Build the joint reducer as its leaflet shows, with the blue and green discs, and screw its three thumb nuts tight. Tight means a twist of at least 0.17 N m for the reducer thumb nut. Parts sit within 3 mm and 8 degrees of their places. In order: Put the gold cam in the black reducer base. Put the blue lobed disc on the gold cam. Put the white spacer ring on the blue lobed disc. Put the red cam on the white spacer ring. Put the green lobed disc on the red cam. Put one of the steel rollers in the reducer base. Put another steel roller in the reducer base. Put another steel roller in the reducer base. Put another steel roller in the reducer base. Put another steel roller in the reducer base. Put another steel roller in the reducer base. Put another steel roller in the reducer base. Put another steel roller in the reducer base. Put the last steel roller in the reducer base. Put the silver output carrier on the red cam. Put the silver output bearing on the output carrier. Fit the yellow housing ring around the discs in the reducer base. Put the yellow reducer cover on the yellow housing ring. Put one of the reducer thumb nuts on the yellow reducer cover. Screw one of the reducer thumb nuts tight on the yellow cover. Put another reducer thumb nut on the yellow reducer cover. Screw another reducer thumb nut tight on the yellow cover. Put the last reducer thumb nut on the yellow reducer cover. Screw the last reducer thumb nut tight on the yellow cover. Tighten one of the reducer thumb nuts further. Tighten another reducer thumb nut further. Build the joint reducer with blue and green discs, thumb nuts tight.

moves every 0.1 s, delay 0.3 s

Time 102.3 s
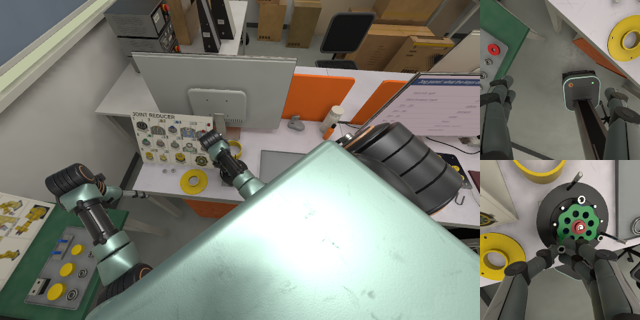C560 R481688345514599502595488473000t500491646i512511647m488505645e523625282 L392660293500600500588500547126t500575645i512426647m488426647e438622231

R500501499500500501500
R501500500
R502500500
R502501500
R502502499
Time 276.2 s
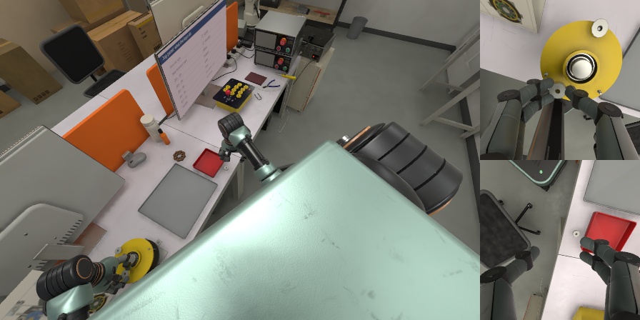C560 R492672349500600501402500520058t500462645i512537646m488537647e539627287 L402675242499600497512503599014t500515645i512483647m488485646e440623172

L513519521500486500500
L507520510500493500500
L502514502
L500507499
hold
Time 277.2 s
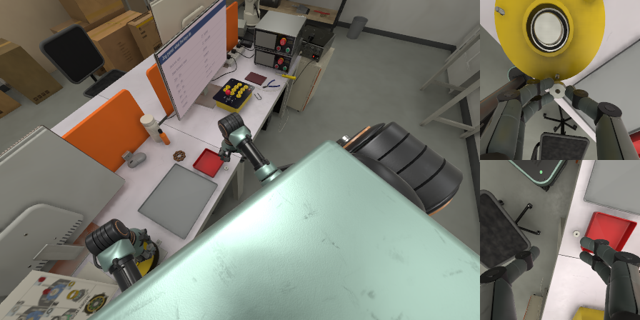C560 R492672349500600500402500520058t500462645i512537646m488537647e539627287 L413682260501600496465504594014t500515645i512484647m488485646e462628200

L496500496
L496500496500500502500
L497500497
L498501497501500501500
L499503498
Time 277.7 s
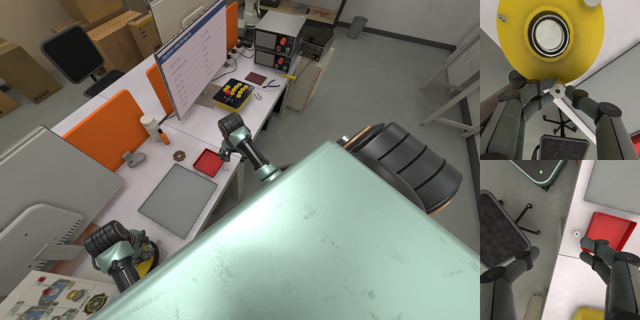C560 R492672349500600500402500520058t500462645i512537646m488537647e539627287 L411683259499600496465503594014t500515645i512483647m488485646e461628199

L500504499
L500504499
L500504499
L501504499
L501503499
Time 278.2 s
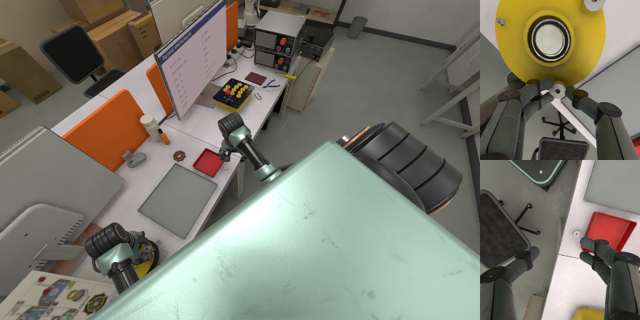C560 R492672349500600500402500520058t500462645i512537646m488537647e539627287 L410684258498600497465502594014t500515645i512484647m488485646e461628197

hold
L501499499
hold
hold
hold
hold
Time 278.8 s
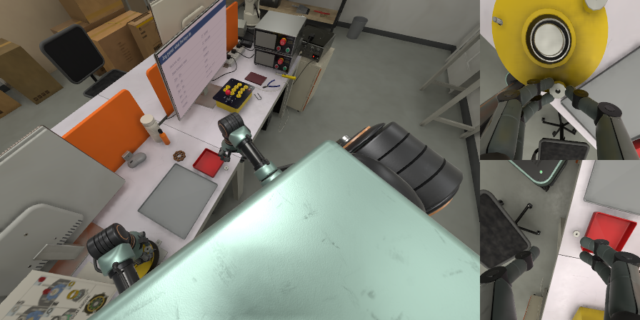C560 R492672349500600500402500520058t500462645i512537646m488537647e539627287 L410686258498600497465502594014t500515646i512484647m488485646e460628197

hold
L502499500500523500500
L502499499500547500500
L503500499500556500500
L502500499500557500500
L502499498500558500500
L502499498500558500500
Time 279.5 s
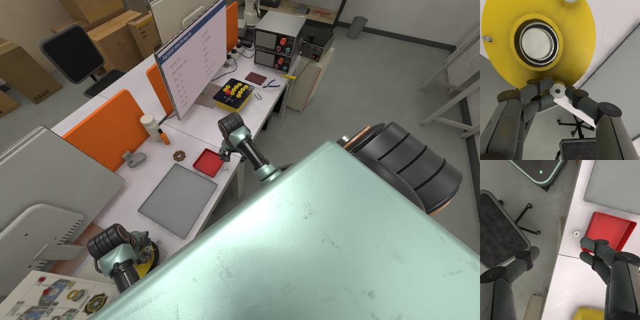C560 R492672349500600500402500520058t500462645i512537646m488537647e539627287 L410686258497600498499502600014t500515646i512484647m488485646e461628197

L501500498500557500500
L501500497500557500500
L501499497501559500500
L500500497500559499500
L499500498500559500500
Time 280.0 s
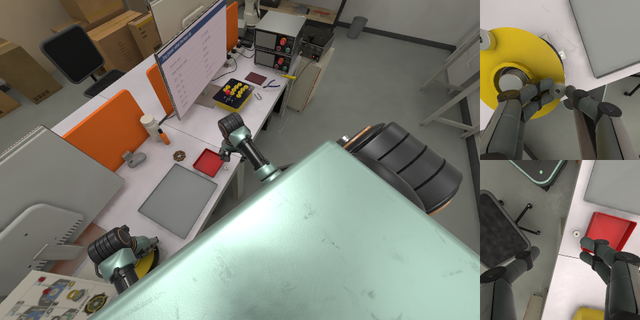C560 R492672349500600500402500520058t500462645i512537646m488537647e539627287 L411686257496600501587503549014t500515645i512483647m488485646e462627194

L499499498500559500500
L499499498500558500500
L499500499500558500500
L499500499500558500500
L499499500500557500500
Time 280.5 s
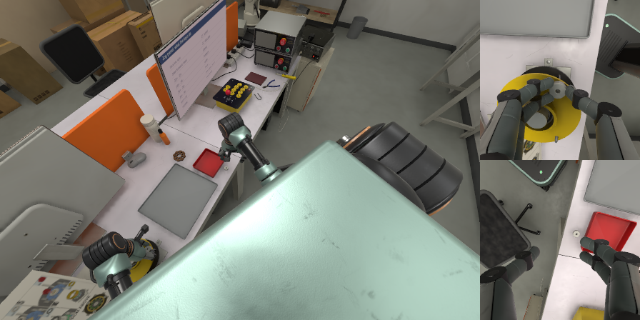C560 R492672349500600500402500520058t500462645i512537646m488537647e539627287 L410686257499600504583503444014t500515646i512484647m488485646e459628191

L499499500500558500500
L499500500500556500500
L499500501499555500500
L499499501499555500500
L500499501500556500500
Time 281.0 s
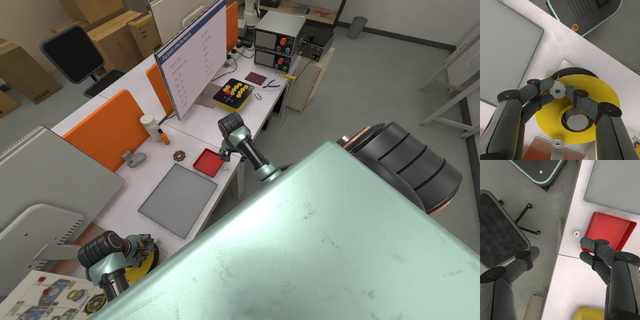C560 R492672349500600500402500520058t500462645i512537646m488537647e539627287 L410686256503600502490503401014t500515646i512484647m488485646e456628191

L500500501500556500500
L500500501500556500500
L501499501500556500500
L501499501500556500500t500495498i500505498m500503499
L502500501500556500500t500499500i500501500m500501500
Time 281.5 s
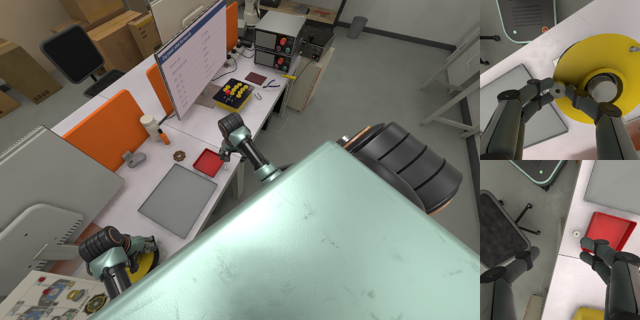C560 R492672349500600500402500520058t500462645i512537646m488537647e539627287 L409686257503600497405502468014t500515646i512484647m488485646e456628196

L502500501500545500500t500501500i500498500m500498500
L501499500500523500500t500503500i500497500m500497500
Lt500503500i500497500m500496500
hold
Li500498500m500498500
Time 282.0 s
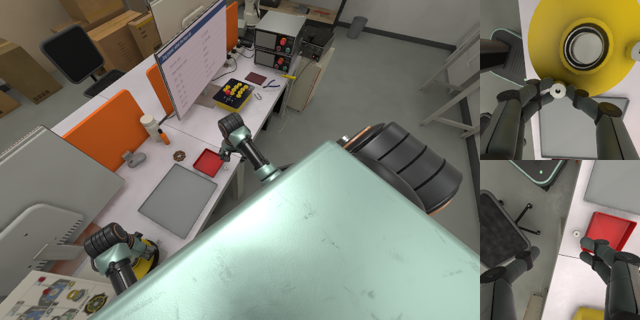C560 R492672349500600500402500520058t500462645i512537646m488537647e539627287 L409686258500600496415502552016t500516646i512482647m488484646e458628197

L501500499501490500500t500502500i500501500
L500500498501468500500i500501500
L499499498500451500500
L499499498500445500500
L500499498500445500500
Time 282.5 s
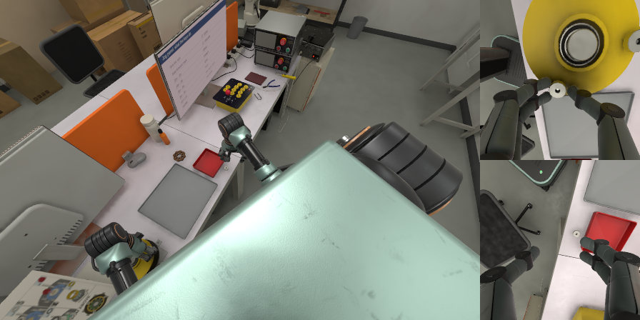C560 R492672349500600500402500520058t500462645i512537646m488537647e539627287 L409686258500600496415502553023t500520646i512479647m488480646e458628197

L501499497501445500500
L501499497501445500500
L501499498500444500500
L501499498500444500500
L502500498501443500500
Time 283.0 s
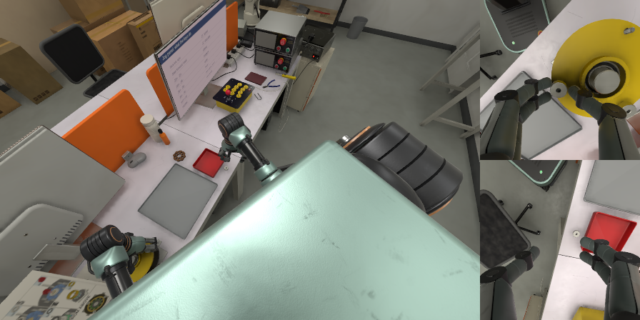C560 R492672349500600500402500520058t500462645i512537646m488537647e539627287 L409686257503600499409502459024t500521646i512480647m488480646e456628195

L502500499501442501500
L502499499500441500500
L503499499500442500500
L502499500500442500500
L502499500500441501500
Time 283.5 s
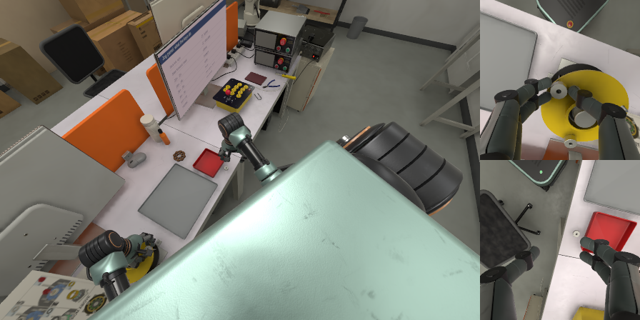C560 R492672349500600500402500520058t500462645i512537646m488537647e539627287 L410686257502600503491503400024t500521646i512480647m488480646e457628192

L502499500500441501500
L502500501500441500500
L501500501500441500500
L500499501500442500500
L500499501500442500500
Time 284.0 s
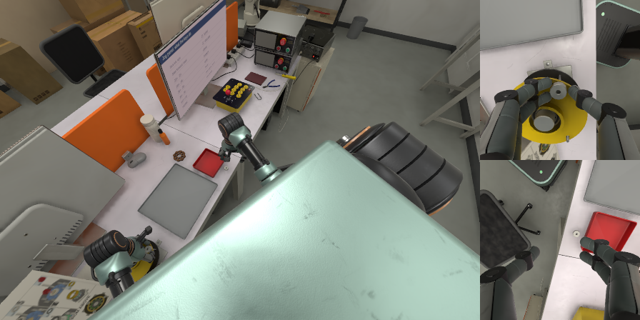C560 R492672349500600500402500520058t500462645i512537646m488537647e539627287 L411686257498600503584503446024t500521646i512480647m488480646e460628192

L500499501499442500500
L500499500499443500500
L500499500500443500500
L499499500500445500500
L499499500500444500500t500496500i500503500m500499501
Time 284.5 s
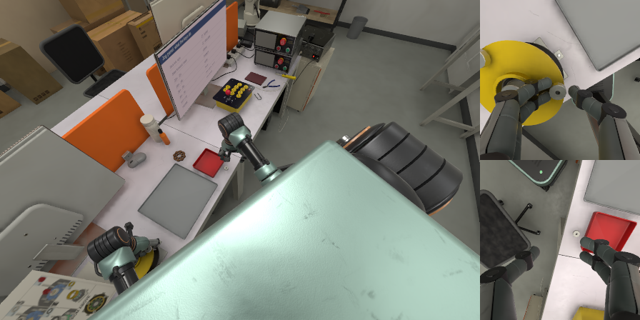C560 R492672349500600500402500520058t500462645i512537646m488537647e539627287 L410686258497600499587503550024t500521646i512480647m488480646e461628196

L499500499500445500500t500494500i500506500
L499500499500446500500t500494499i500501499
L500499499500460500500t500494500
L501499499500484500500t500497499i500503499m500504499
Lt500494497i500507498m500507498
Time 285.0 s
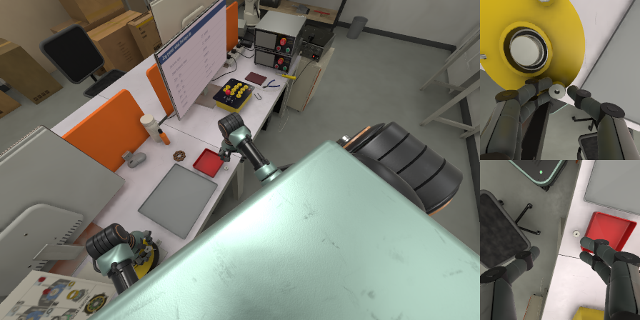C560 R492672349500600500402500520058t500462645i512537646m488537647e539627287 L410686258499600497500503600021t500518646i512482647m488479647e459628197

Lt500493497i500509498m500507498
Lt500495498i500507499m500504499
L501499500500517500500t500494497i500507498
L502499500500539500500
L503499499500552500500m500502499
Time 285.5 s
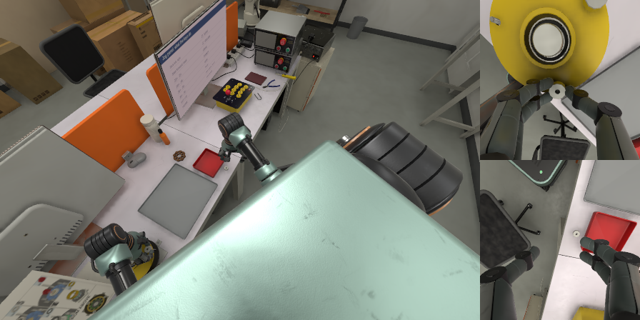C560 R492672349500600500402500520058t500462645i512537646m488537647e539627287 L410686258500600497466503594015t500515646i512483646m488483646e458628197

L503499499501554500500m500503499
L503499499500555499500t500492497i500508498m500504499
L503499498500555500500t500491496i500509497m500505498
L502499498500555500500t500491497
L502499497500557500500
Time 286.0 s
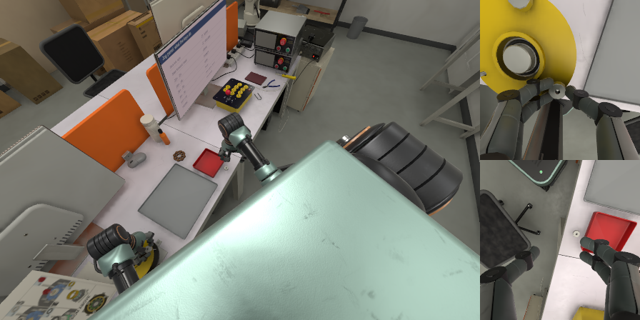C560 R492672349500600500402500520058t500462645i512537646m488537647e539627287 L410686258498600498543503590015t500515645i512483647m488483646e460628197

L502499497500559500500
L501499497500558500500
L500499497500558499500
L500499497500559499500
L499499497500558500500
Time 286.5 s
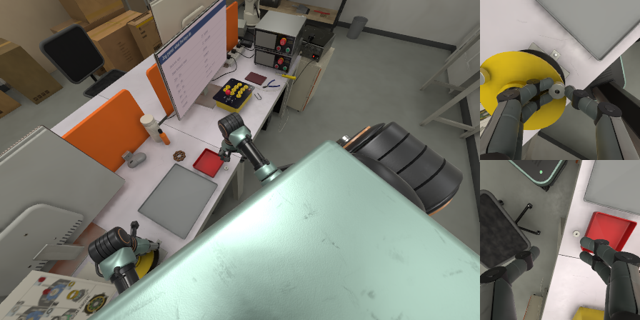C560 R492672349500600500402500520058t500462645i512537646m488537647e539627287 L411686257497600500600503506014t500514645i512483647m488483646e462627195

L499499497500558500500
L499499498500558500500
L498499498500559500500
L498499499500558500500
L498499499500559500500t500493497m500504499
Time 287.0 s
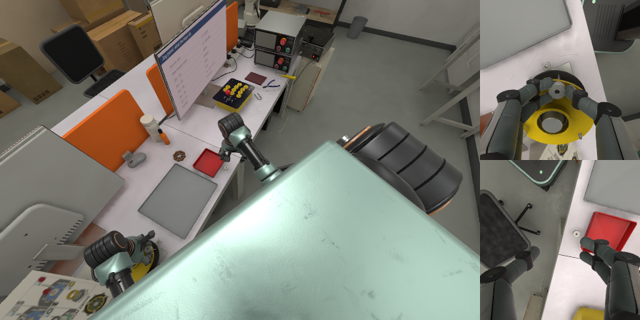C560 R492672349500600500402500520058t500462645i512537646m488537647e539627287 L410686256499600502551503414014t500514645i512483647m488483646e460627192

L498499500500559500500t500492497
L499499500500559500500
L499499501500557500500
L499499501500556500500
L500499501500556500500
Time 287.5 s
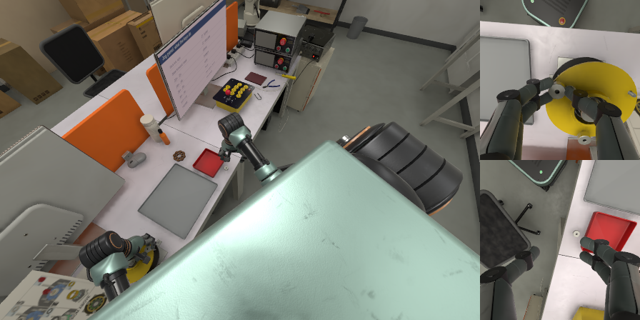C560 R492672349500600500402500520058t500462645i512537646m488537647e539627287 L409686256502600502446503416014t500514645i512483647m488483646e456628191

L500499501500556500500
L501499501501555500500t500495498i500506498m500503499
L501499501501554500500t500499500i500501500m500501500
L501499501500550500500t500501500i500499500m500499500
L501499501500531500500t500502500i500498500m500497500
